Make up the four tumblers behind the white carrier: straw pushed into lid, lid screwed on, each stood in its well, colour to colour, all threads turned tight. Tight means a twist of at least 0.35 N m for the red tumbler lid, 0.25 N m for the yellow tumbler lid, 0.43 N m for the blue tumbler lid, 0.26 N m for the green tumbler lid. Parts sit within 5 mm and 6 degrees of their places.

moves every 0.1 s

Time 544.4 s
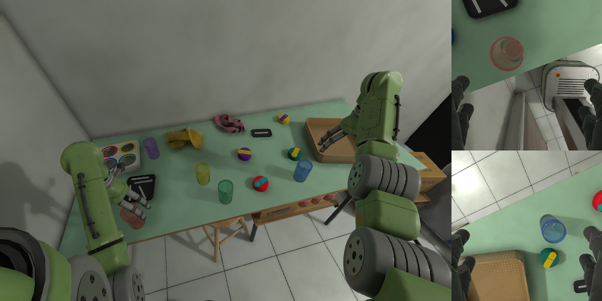C547 R611632379500600500401500515126t518426647i518574647m482574647r482426647e582585309 L417649327500600500599500486126t518574647i518426647m482426647r482574647e449614262

R499499498 L500500499
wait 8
R501502498500499499500 L499499500t500499500i500501500m500501500r500499500
R509516493499495494500t500506500i500494500m500494500r500506500 L497500508502500501500t500494500i500506500m500506500r500494500
R519534488498490487500t500512500i500489500m500489500r500511500 L495502520505500502500t500488500i500512500m500512500r500488500
R529551484497482479500t500511500i500489500m500489500r500511500 L498504534507501503500t500489500i500512500m500512500r500488500
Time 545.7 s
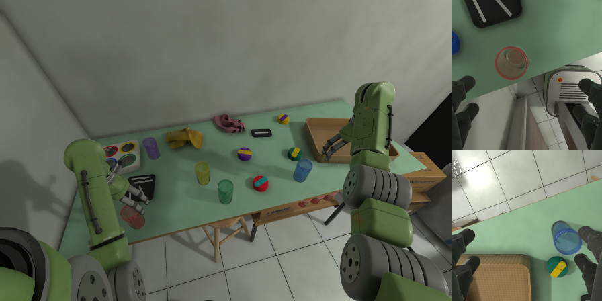C547 R617641376513599499401513504114t518435647i518565647m482565647r482435647e581591308 L416650333498600504599503486114t518565647i518435647m482435647r482565647e447616265

R536559483496476474500t500509499i500489499m500489499r500511499 L504505545507501503500t500491500i500511500m500511500r500489500e494507525
R540559482494470468500t500506500i500489500m500489500r500511500 L519506548504502502500t500494500i500511500m500511500r500489500
R540551484493466464500t500505500i500489500m500489500r500511500 L535505545502504501500t500495500i500511500m500511500r500489500
R532537489493463463500t500506500i500488500m500488500r500512500 L548505540500505500500t500495500i500504500m500504500r500496500
R523522495493461463500t500507500i500489498m500489498r500511498 L554505536499505499500t500493500i500504500m500504500r500496500
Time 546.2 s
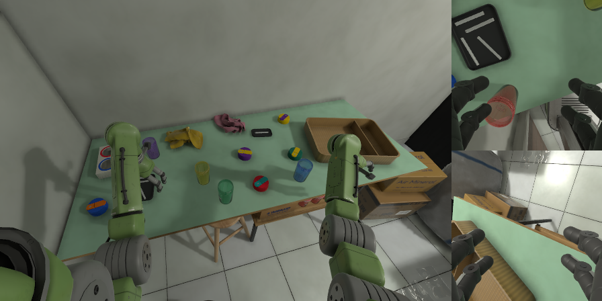C547 R636665369559580508431556455090t518444647i518550647m482550647r482450647e572620292 L429652354496600508598505481091t518556647i518449647m482449647r482551647e448616278

R512507502493460463500t500508500i500489493m500489493r500511493 L559505533499504499500t500492500i500503500m500503500r500497500
R501495509493461463500t500508500i500488487m500488487r500512487 L562505529499504499500i500516500m500516500r500484500
R489484514493462463500t500508498i500488486m500488486r500512486 L566506525499505499500t500502500i500501500m500501500r500499500
R480477517492462462500t500509494i500489491m500489491r500511491e490516477 L569506522498505498500t500499500i500499500m500499500r500501500e523496526
R470471519491463461500t500509491i500489496m500489496r500511496e487515467 L571506518498505498500
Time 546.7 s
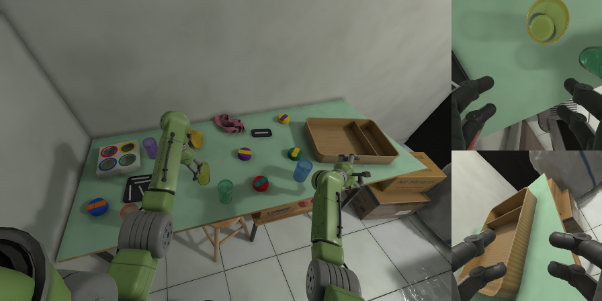C547 R635660378577532555527561426055t518459643i518530632m482530632r482470632e563638271 L465657371498600503596503472080t518550647i518453647m482453647r482547647e457613293

R460469519491464460500t500510488i500490499m500490499r500510499 L573505514499505498500
R450471518491464459500t500511489i500488499m500488499r500512499 L573506508499504498500
R444472518491465460500t500509493i500494499m500494499r500506499 L569504504499504498500
R445480513492470466500t500507497i500495500m500495500r500505500 L550504500499503499500
R451486509493475472500t500506500i500496500m500496500r500504500 L529502498499502499500
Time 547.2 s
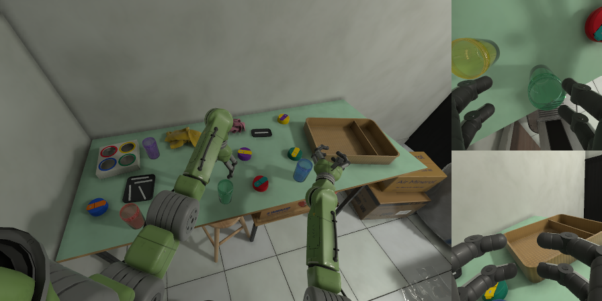C547 R607646387545503589589510455028t518474631i518518631m482518631r482482631e558641258 L496659374499600500594501466079t518548647i518452647m482452647r482548647e471608302

R454489508494477474500t500505500i500496500m500496500r500504500 L518501497
R450491505494476472500t500508500 L512500498
R443496502493474469500
R437501500491471466500t500506500
R433507496490468462500t500502500
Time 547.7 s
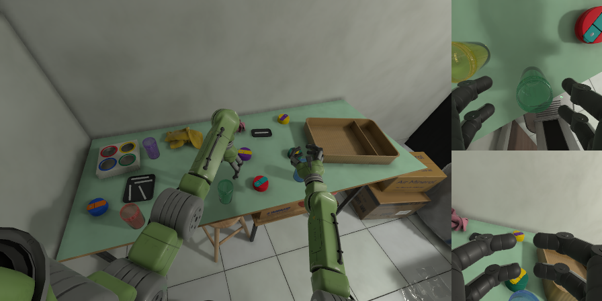C547 R578644390502504600589455500016t518483631i518515630m482515630r482485631e557627254 L501659374500600500594500465079t518548647i518452647m482452647r482548647e474607303

R433514490488465459500t500503498i500494497m500494497r500506497
R440522483487464457500t500502500i500500501m500499500r500501500
R450525478487464457500i500501500m500501500r500499500e501485504
R461526473487464457500e501494505
R473524470487464458500i500501500m500502501r500498501e502498508 Le500500501
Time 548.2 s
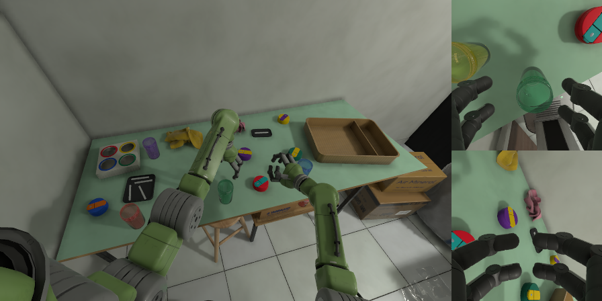C547 R552656381462537585527417548013t518485631i518514630m482514630r482486630e556618254 L501659374500600500594500465079t518548647i518452647m482452647r482548647e474607303

R488520467486464459500
R503513467485464458500
R520504467484464457500
R536494468484466457500
R551480470483468457500
